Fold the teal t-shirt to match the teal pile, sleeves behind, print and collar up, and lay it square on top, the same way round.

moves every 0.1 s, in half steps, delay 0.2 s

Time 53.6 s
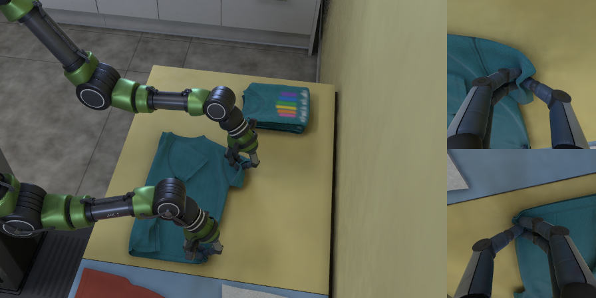C551 R486804411502600500403502525000t500494642i512505643m488506644e381756412 L512800481502600500587498450000t500507642i512492644m488492644e410750509

R488486502500500492500 L470464505498500492500
R488484502498500492500 L466466507498500492500
R486484501498500490500 L462466507498500490500
R484484503498500490500 L458468506498500490500
R482486503498500490500 L456468506498500490500
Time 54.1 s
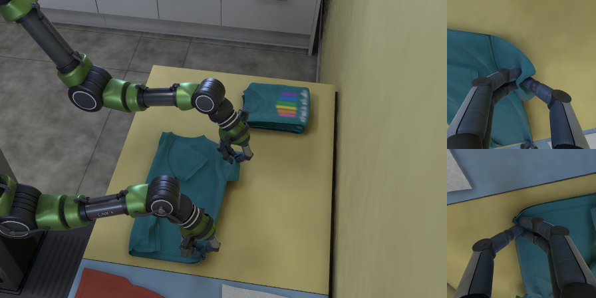C551 R484801411507600499404507525000t500494642i512505643m488506644e377757412 L506793481508600499586493450000t500507642i512492644m488492644e402754511

R482488503498500490500 L452468508498500490500
R480488503498500490500 L450470508498500488500
R478490503498500488500 L446474508498500488500
R476490503498500488500 L444480508498500488500
R476492503498500488500 L444488508498500488500
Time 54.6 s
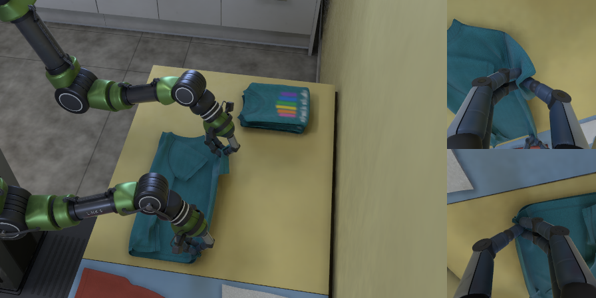C551 R481798411514599498404514525000t500494642i512505643m488506644e371759412 L498788483515599498586486451000t500507642i512492644m488492644e393757512

R478494503498500488500 L444498510498498488500
R478498503498500488500 L444506510496496488500t500482490
R478500503498500488500 L444514510496496488500
R476502503498500488500 L446518508496494488500
R476502505496500488500 L448522508496494488500
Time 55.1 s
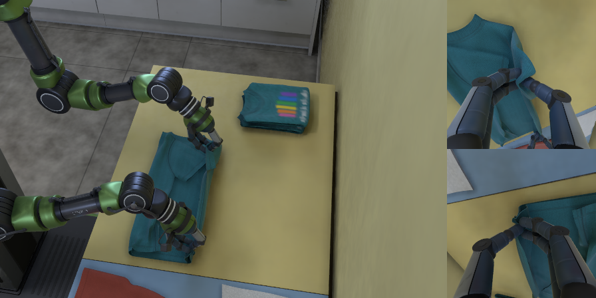C551 R477797412523597497406523525000t500494642i512505643m488506644e361761411 L486786485525597496585477452000t500507642i512493644m488492644e375761517

R478506503496500488500 L450522508496494490500
R480504503498500488500 L454524508496496490500
R480506503498500490500 L456524506496496492500
R480506503498500492500 L460524506498496492500
R484506503498500492500 L462524507498496494500
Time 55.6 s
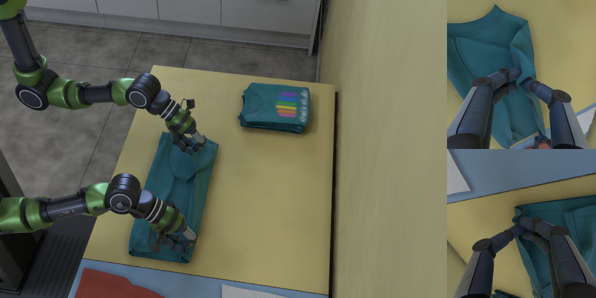C551 R473798412530595495408531525000t500494642i512505643m488506644e354761411 L477790486532595495584469456000t500507642i512493644m488492644e363761520

R484506503498500492500 L464524505498496494500
R486506501498500492500 L468524505
R486506501500500492500 L472522505498498496500
R488508502500500494500 L474520505498498496500
R490506502 L478518503
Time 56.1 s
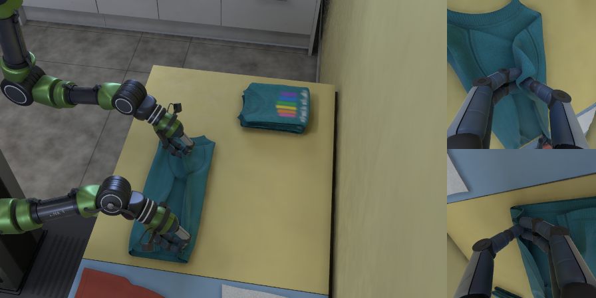C551 R470799413536593494410536524000t500494642i512505643m488506644e348761410 L469795487536593495584465458000t500507642i512493644m488492644e352760523

R492504502498500496500 L480516503498498498500
R492504500 L486514501
R494504500 L488510502
R496502500500500498500 L492506502
hold
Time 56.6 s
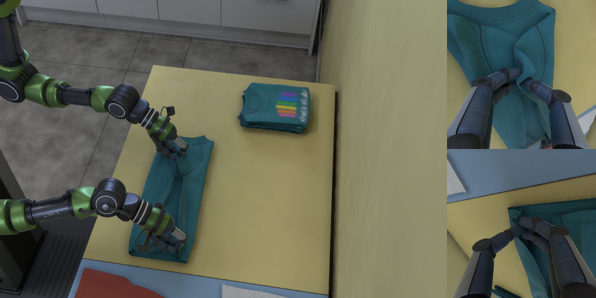C551 R468800413539592494411539524000t500494642i512505643m488506644e345761410 L465799488538592494584463460000t500507642i512493644m488492644e347759525

hold
hold
R498496500502500506500 L496498500502500504500
R496494500502500512500t500509495i500495497m500494497 L496496500504502510500t500490495i500506497m500506497
R496492502503500518500t500493501i500509501m500508501 L496494500505504514500t500506501i500493501m500494501
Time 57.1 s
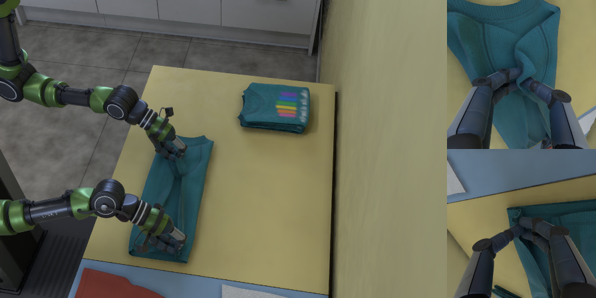C551 R468801413540592494412540524000t500494642i512505643m488506644e344761410 L464800488538592494584463460000t500507642i512493644m488492644e346759526

R494494502503500520500t500482504i500518503m500518503 L494492502505506516500t500517503i500484503m500485503
R494494502503500520500t500479504i500519503m500519503 L492492502505506516500t500520504i500483503m500483503
R492492502503500518500t500485502i500513502m500513502 L492492502503508516500t500514502i500488502m500488502
R490494502503500518500t500494501i500505501 L490494502503508516500t500506501
R488494504503500516500t500499500m500501500 L490496502503508516500t500501500i500499500m500499500
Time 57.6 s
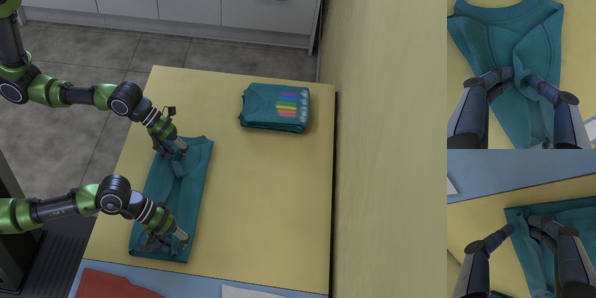C551 R467800414528596496407528525027t500477645i512522646m488522646e349761410 L463799488528596496586473456028t500523645i512478646m488478646e350760524

R488496504503500516500 L490496502503508516500
R486498503501500516500 L488496502503508514500
R486498501501500514500 L486496501503508514500
R484498501502500512500 L484496501504508512500
R484498501502500510500 L484498501504506512500
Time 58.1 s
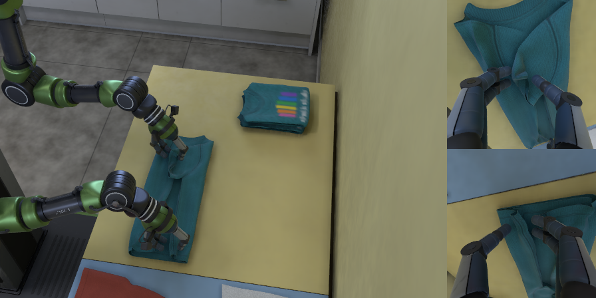C551 R464800414515599498405515525033t500474645i512525647m488525647e354761411 L460798489516599497585485450033t500526646i512475647m488475647e354761522

R482498501502500510500 L484498503504504510500
R482498503502500508500 L482498503502502508500
R480498503502500508500 L480498503502500508500
R478500503 L480498503
R478498503502500506500 L478498503502500506500
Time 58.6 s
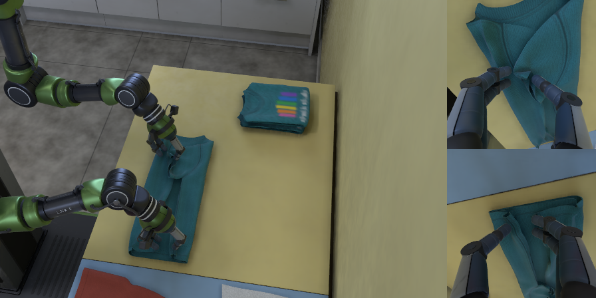C551 R460799415509600499404509526033t500474645i512525647m488525647e354761411 L457798489509600499585492448033t500526646i512475647m488475647e355761522

R478498503 L478498503
R478496505500500504500 L478498503500500504500
R478496505 L478496503
R478492503 L478494503500500502500
R478486503 L478490503
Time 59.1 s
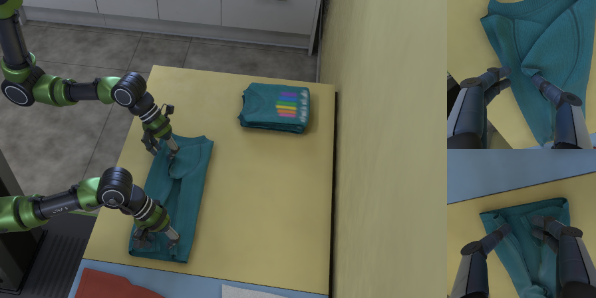C551 R456799415506600499404506526033t500474645i512525647m488525647e352761411 L453798490506600499585495448033t500526646i512475647m488475647e354761523

R480480503 L480484503
R486478503 L484478501
R492474502500502500500 L490476502500502500500
R494474500500504500500 L494474502500504500500
R498470500502506500500 L498472500500506500500
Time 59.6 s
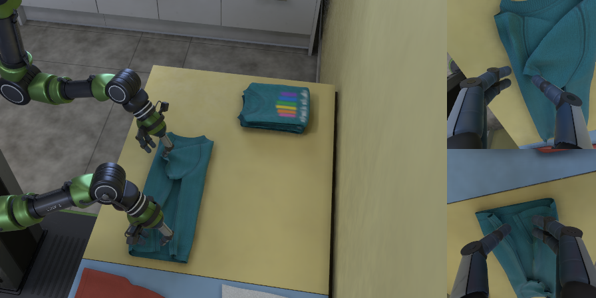C551 R453796416505600499403505526033t500474645i512525647m488525647e349761410 L449795490505600499585495448033t500526646i512475647m488475647e351760524

R498468500502508500500 L498470500500508500500
R498466500500510500500 L498466500500510500500
R498464500500512500500 L498466500502512500500
R498464500500512500500 L498466500502514500500
R498464500502512500500 L498466500500514500500
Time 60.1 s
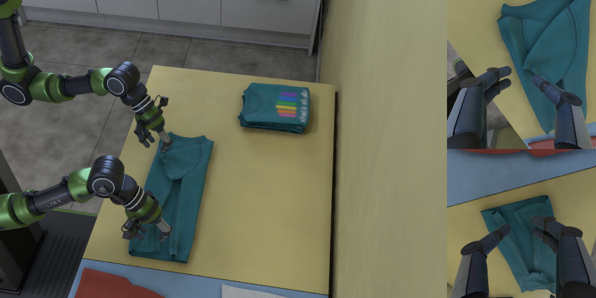C551 R452789416505600499405505532033t500474645i512525647m488525647e351761411 L449789491505600499582495442033t500526646i512475647m488475647e352760523

R500464500500512500500 L500466500500514500500
R502464500500514500500 L502464500500514500500
R502462500500516500500 L502464500502516500500
R502462500500516500500 L502462500502516500500
R504460500502518500500 L504462500500518500500
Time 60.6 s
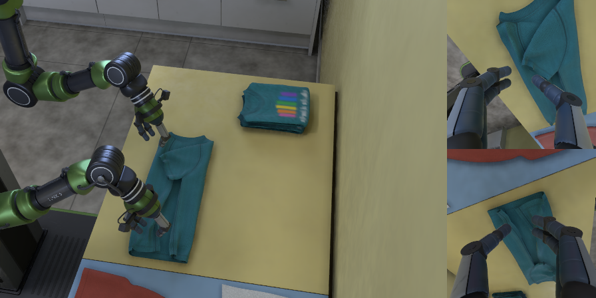C551 R453782416505600499408505539033t500474645i512525647m488525647e354761411 L449782491505600499576495435033t500526646i512475647m488475647e355761522

R506460498502520500500 L506460498500518500500
R506462498502520500500 L506464498500518500500
R504472498500514500500 L504472498
hold
L498492500500504500500
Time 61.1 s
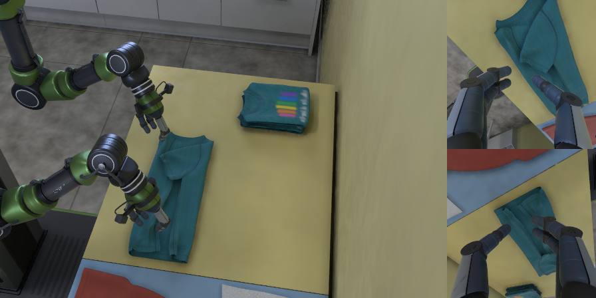C551 R454775416505600500414505551033t500474645i512525647m488525647e360761412 L451775490506600499567496426033t500526646i512475647m488475647e361761520

R498496500
hold
hold
B500504500
B500516500
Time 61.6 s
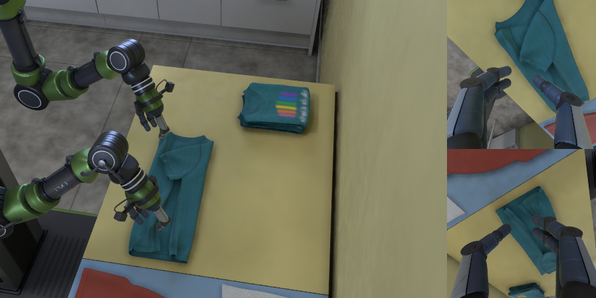C551 R454773416505600499415505553033t500474645i512525647m488525647e362760413 L451773490505600499565496424033t500526646i512475647m488475647e363761520

B500528501
B500532501
B500525501
L498500500
hold
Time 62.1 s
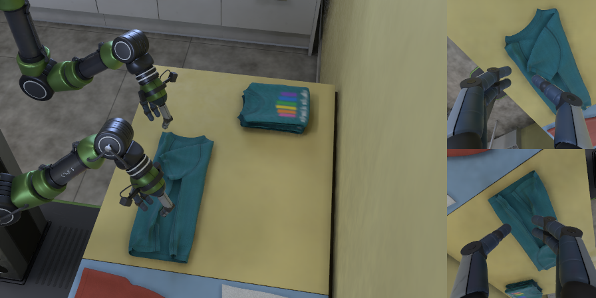C551 R456773428505600499415505553033t500474645i512525647m488525647e364760422 L453774502505600499565496425033t500526646i512475647m488475647e364761530

hold
hold
hold
hold
hold
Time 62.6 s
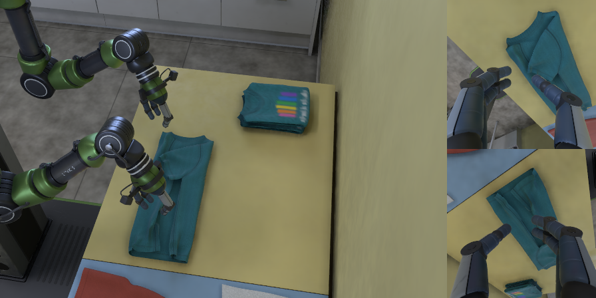C551 R456774427505600500415505553033t500474645i512525647m488525647e364760425 L452773502505600499565496425033t500526646i512475647m488475647e365761532

hold
hold
hold
hold
hold
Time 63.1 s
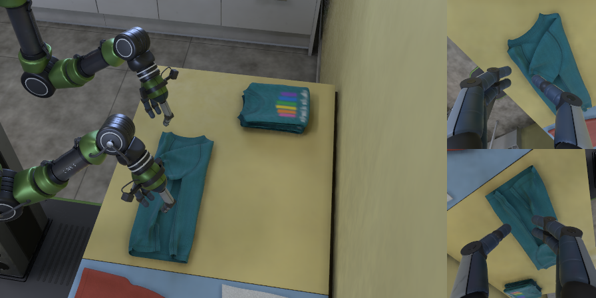C551 R456773428505600499415505553033t500474645i512525647m488525647e364760425 L453774503505600499566496425033t500526646i512475647m488475647e365761532

hold
R498492500e500494500 L498492500e502494500
R498478500e500478500 L498478500e502478500
R498460500e502462500 L498460500e502462500
R498448500e502450500 L498448500e502452500
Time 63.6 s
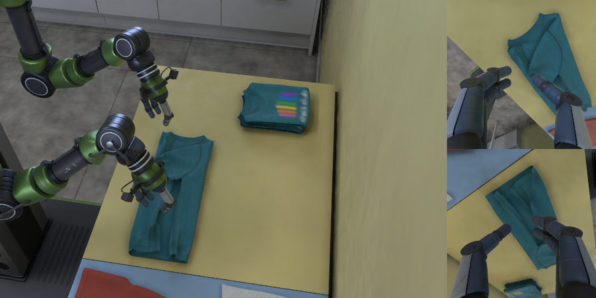C551 R456773428505600499415505553033t500474645i512525647m488525647e364760425 L453773503505600499566496425033t500526646i512475647m488475647e365761532

R498446500e502446500 L498446500e500448500
R498456500e500454500 L498456500e500454500
R498474500 L498474500e500470500
hold
hold
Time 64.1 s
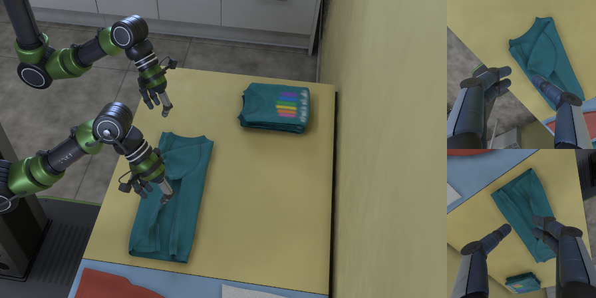C551 R456763428505600499415505553033t500474645i512525647m488525647e364750425 L453763503505600499566496425033t500526646i512475647m488475647e365751532

hold
R502498494510510498500t500499500i500501500m500501500 Lt500501500i500499500m500499500
R507498486522520495500 L498498498
R509498480530528493500
R509500478534530493500 L498500494500502500500
R509500478534532495500 L496502492
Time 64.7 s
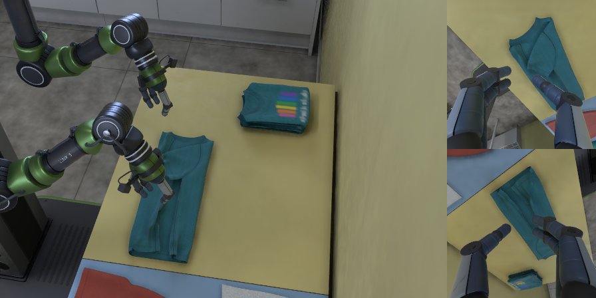C551 R457763428506600504418503557034t500474645i512525647m488525647e364750425 L453763503505600499566496425035t500527646i512475647m488475647e365751532

R509502480534532495500 L496502492500504500500
R509502480532532495500 L496502490
R509502482532532495500 L496502490500504498500
R509502482532534497500 L496504488500504498500
R509502482532534497500 L495504486500506498500
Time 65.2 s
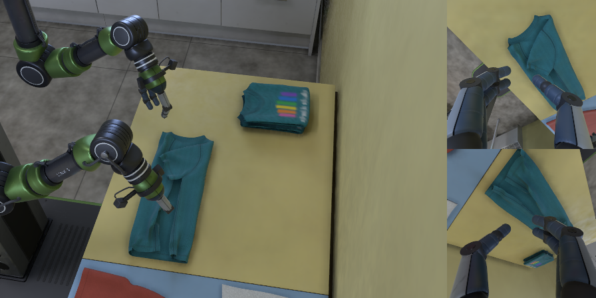C551 R459763424513596526432490573035t500473646i512525647m488526647e364750423 L452763501505600499564496423035t500527646i512474647m488475647e365751532

R509504480530534497500 L495504484500506500500
R509504482530534499500 L495504482500506500500
R507506482530536499500 L495506480500506500500
R507506482530536499500 L495506480500506498500
R507506484530536499500 L495506478500508498500
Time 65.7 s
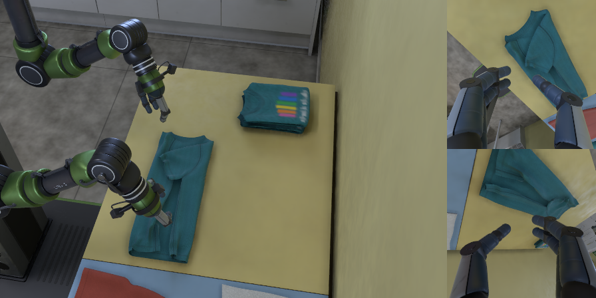C551 R462764420523588542451473583035t500473646i512525647m488526647e364750421 L452764498506600499561496421035t500527646i512474647m488475647e364751532

R509506484530536499500 L493508478502508498500
R509506484530536501500 L495508476502508498500
R509506484528536501500 L495508476500510498500
R507506484528536503500 L495508474500510500500
R507506486528536503500 L493508474500510500500
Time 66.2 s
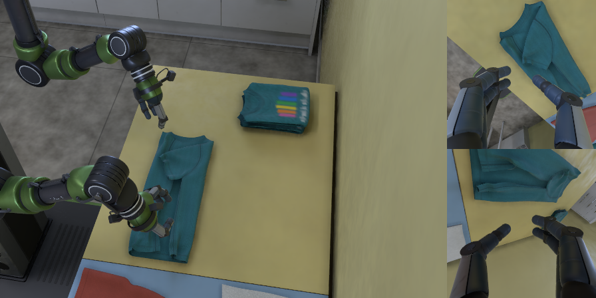C551 R464765417537576553476452584035t500473646i512525647m488526647e362750420 L451766493507600500557496418035t500527646i512474647m488475647e365751533

R507506486528538503500 L493508472500510500500
R508506488528538503500 L493508472500510498500
R508506488526538503500 L493508470500510498500
R508506488526538505500 L493510470500510498500
R508508488526538505500 L493510468500510498500
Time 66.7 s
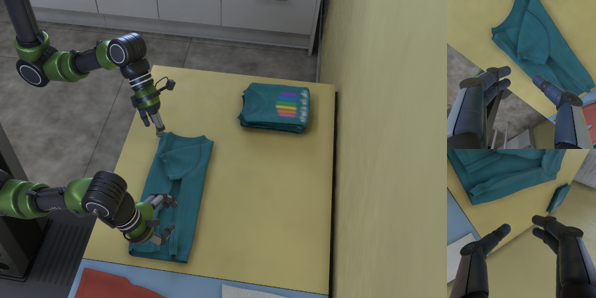C551 R467767414551565556499435576035t500473646i512525647m488526647e361750419 L450768487507600500550496414035t500527646i512474647m488475647e365751533

R508508488526538505500 L491512468500512498500
R508508488526538505500 L491510468500512498500
R508506490526538507500 L491510468500512498500
R508506490526538507500 L493510468500512498500
R508506490524538509500 L493512466500512500500
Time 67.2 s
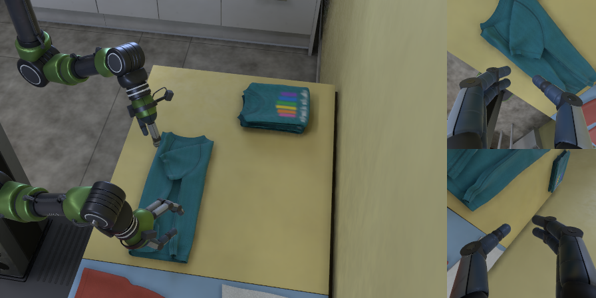C551 R469768411564557552521423560035t500473646i512525647m488526647e360750419 L449771480509600500543496410035t500527646i512474647m488475647e366751532

R508508488524538509500 L493512466500512500500
R510508490524538509500 L493512466502512498500
R510510488524540509500 L493510466502512498500
R512510488524540509500 L491510464500512498500
R512510490524540511500 L491512466500512498500
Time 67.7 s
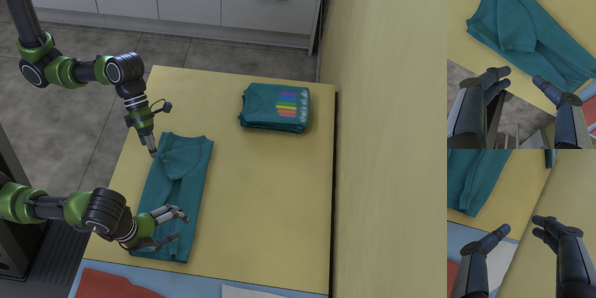C551 R471770409572554544538416540035t500473646i512525647m488526647e360750419 L448773474509600500536496407035t500527646i512474647m488475647e368751532

R510510490522536511500 L491512468500512498500
R506506494516526509500 L495508476
hold
hold
L498498500
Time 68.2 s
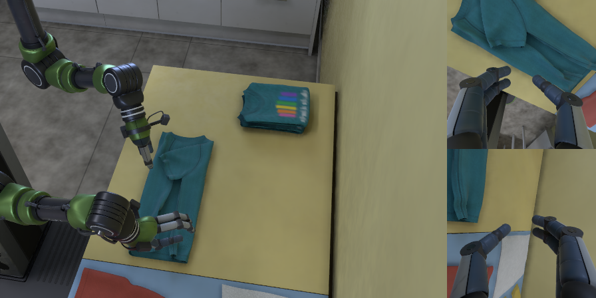C551 R474772407579553532551415514035t500473646i512525647m488526647e361750419 L447775467510599500528497404035t500527646i512474647m488475647e370751530

hold
hold
R504502498506512502500 L496502492500504500500
R508508496514524507500 L493508480500510500500
R512510494518534511500 L493510470500512500500
R510512492520538513500 L491512466500512500500
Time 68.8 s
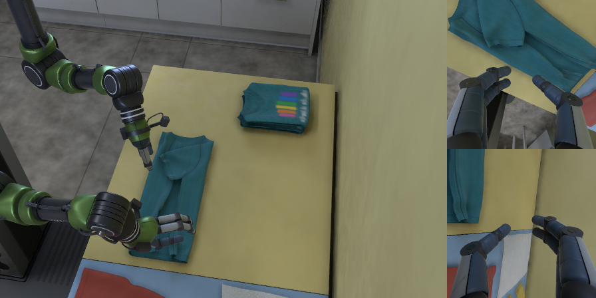C551 R475772406579553529553416509035t500473646i512525647m488526647e361750419 L447776466510599499527497404035t500527646i512474647m488475647e370751530

R510512492522540513500 L493512466500512498500
R508512494521540515500 L491512466500512498500
R508512496521538515500 L491510466500512498500
R506512496521538515500 L491510466500512498500
R504512498521538515500 L493510466500512498500
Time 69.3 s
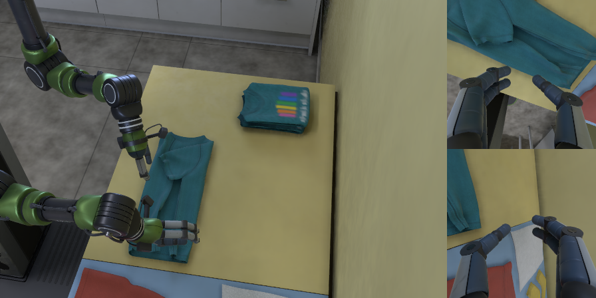C551 R477775404580558515560422481035t500473646i512525647m488526647e363750418 L445779458511599499518497402035t500527646i512474647m488475647e372751528

R504512498519538517500 L493512468502512498500
R502512500519538517500 L493510468500512498500
R500514502519538519500 L493510468500512498500
R498514504519538519500 L493510468500512498500
R498514504519538519500 L491510470500512500500
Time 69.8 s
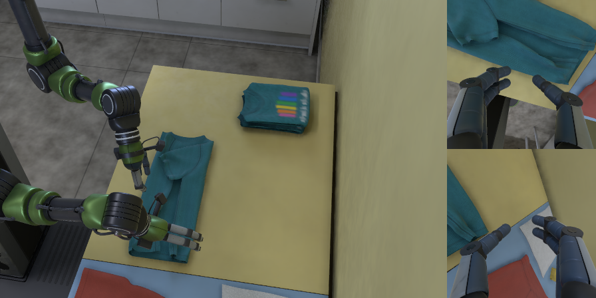C551 R479778403576565503559432456035t500473646i512525647m488526647e366749418 L444781452512599499510498401035t500527646i512474647m488475647e374750526

R498514504519538519500 L491510470500510500500
R498516506519538519500 L493508472500510498500
R496516506519538519500 L493508472500510498500
R496516506519536521500 L493508472500510498500
R496516506519536521500 L493508474500510500500
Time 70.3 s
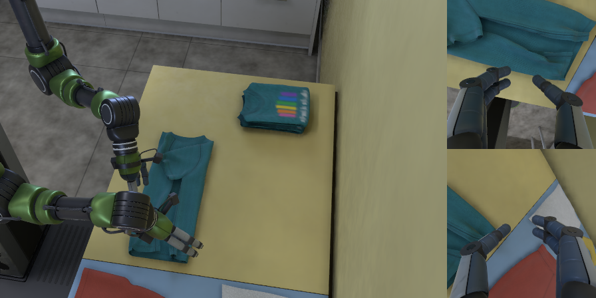C551 R478782404566575493552448432035t500473646i512525647m488526647e369749418 L443783445513599498502498400035t500527646i512474647m488475647e377750523

R496516506517536521500 L495508474500510500500
R496518506517536523500 L495508476500508498500
R496516506517536523500 L495508476500508498500
R494514504519536523500 L495508478500508498500
R494514506519536523500 L495506480500508500500
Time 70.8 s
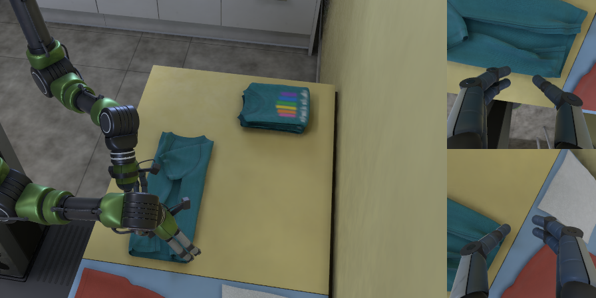C551 R477786405549586488536467413035t500473646i512525647m488526647e374747417 L442785439514599498494499400035t500527646i512474647m488475647e379749519

R496512506517536525500 L495506480500508500500
R496512506517536525500 L495504482500506500500
R494512508517534525500 L495504484500506498500
R494512508517534525500 L495504486500506498500
R492512508517534527500 L497504486
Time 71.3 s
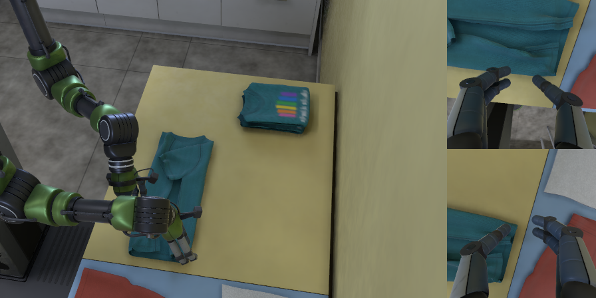C551 R476789406532594489518482403035t500473646i512525647m488526647e378746416 L442787434514599498490499401035t500527646i512474647m488475647e380749517

R492512510517534527500 L496504488500504500500
R492514510517534527500 L496502488500504500500
R492512510517532527500 L496502490500504500500
R492512510517532527500 L496502492
R492510512517532529500 L498502496500502500500
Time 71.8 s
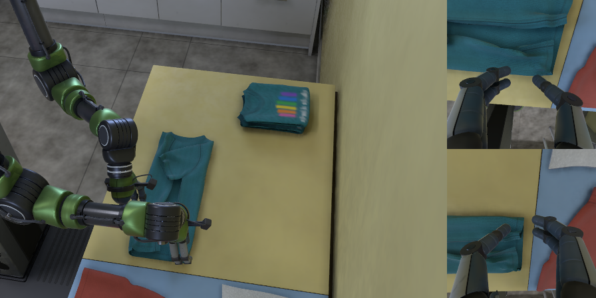C551 R474793407511599495495496400035t500473646i512525647m488526647e384744414 L441788431514599497486499401035t500527646i512474647m488475647e381748516

R492510512517532529500 L498500498
R490510512517530529500 L498500498500502498500
R492506508511522520500
hold
L498498502500500500500
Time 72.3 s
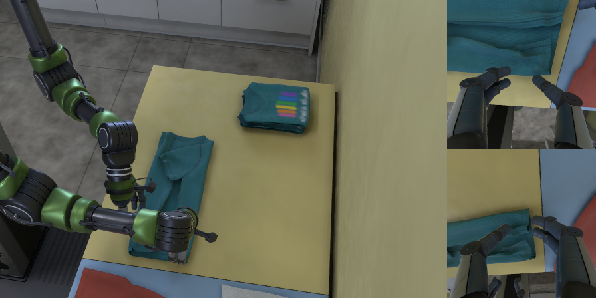C551 R472796410489599509471505405035t500473646i512525647m488526647e390741411 L441788430515599497484500401035t500527646i512474647m488475647e381748515

hold
hold
hold
R500500502 L498500498
L498500494
R498502502 L498502488
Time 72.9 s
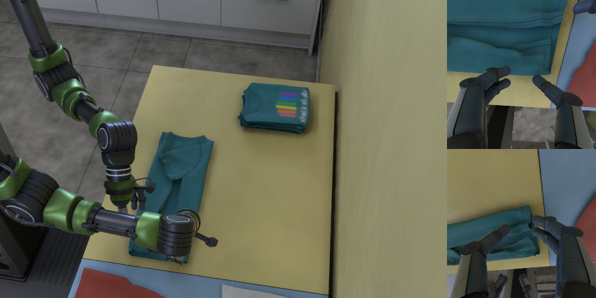C551 R472796410487599510467506406035t500473646i512525647m488526647e390741411 L441788430515599497484500401035t500527646i512474647m488475647e381748515

R498504502 L499504484
R498506502 L497508478
R498508502 L497510472
R498508502 L495514470
R498508502 L497516468
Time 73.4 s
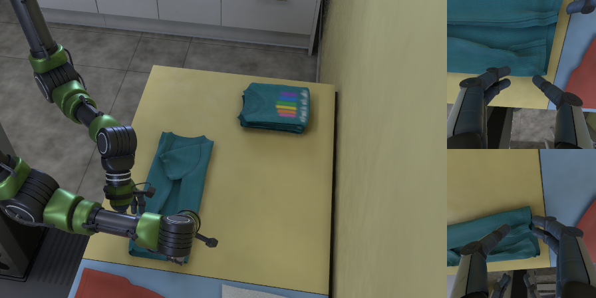C551 R472797410487599510467506406035t500473646i512525647m488526647e390741411 L441789426515599498484500401035t500527646i512474647m488475647e382748513

R498510502502500500500 L497518468
R498510502 L497520468
R498510502 L495524472
R498508502 L497526474
R498508502 L497528480
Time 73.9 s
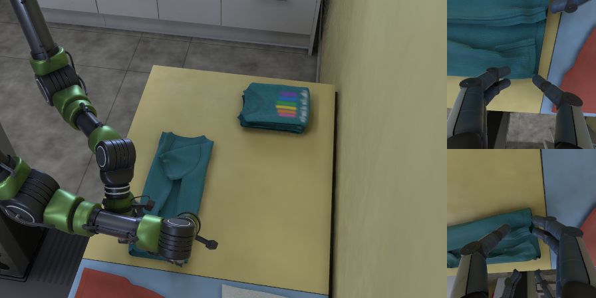C551 R472799410487598511467506406035t500473646i512525647m488526647e390741411 L440794419515599498484500401035t500527646i512474647m488475647e385746508

R498508502 L499528484
R498506502 L498526490
R500506502 L498522496
L498518500
L498512500
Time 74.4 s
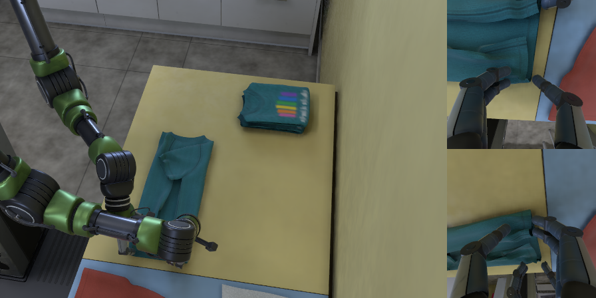C551 R472801410487598511467506406035t500473646i512525647m488526647e390741411 L440799415515599498484500401035t500527646i512474647m488475647e386745506

R498500502
L498502502
hold
hold
hold
hold
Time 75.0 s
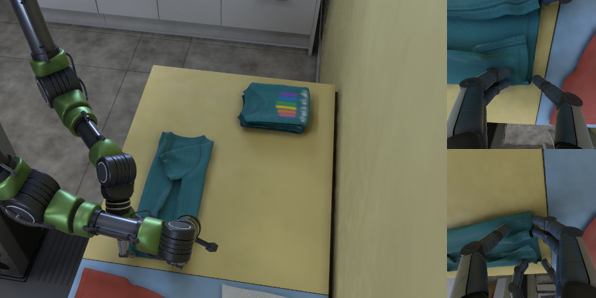C551 R472802410487598511467506406035t500473646i512525647m488526647e390741411 L440802415515599497484500401035t500527646i512474647m488475647e386745505

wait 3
R498500502 L500502504502500500500
R498502504 L500504504506500502500
R498504504 L500506504508500502500
R498504504 L500506502508500504500
R498504502 L500506502508500504500
R496504502 L502504502
L500502502504500502500
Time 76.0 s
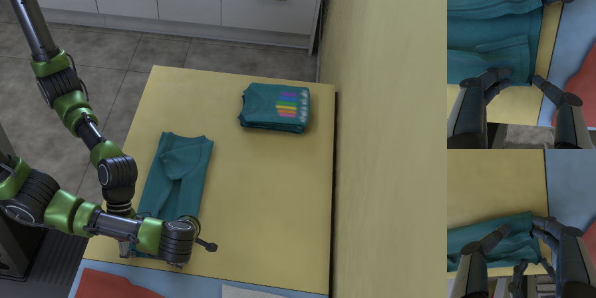C551 R472803410487598511467506406035t500473646i512525647m488526647e390741411 L440803416513599502484504401035t500527646i512474647m488475647e387744503

hold
hold
hold
R500500502 L500500502
R498504502 L500502502
R498506502
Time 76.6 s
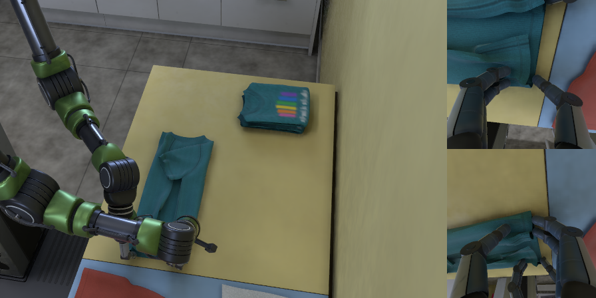C551 R471803410487598511467506406035t500473646i512525647m488526647e390741411 L441804416512599504484506401035t500527646i512474647m488475647e388744502

R498508504 L500502502
R498510504 L500502502
Ri500501500
R498508504500500500500 L500504502m500499500
R498506502i500501501
